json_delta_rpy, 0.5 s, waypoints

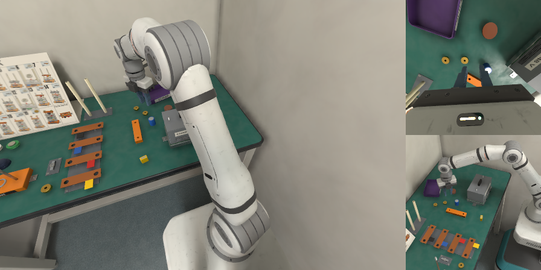R 631 169 93, 0 0 -100, -75 -66 0, 28. Camera -4 124 555, 60 -22 -77, -34 -94 0

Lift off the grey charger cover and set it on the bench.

{"arm": {"position": {"x": -130.4, "y": -109.8, "z": 57.0}, "rotation": {"roll": 0.2, "pitch": 0.3, "yaw": -33.2}}}
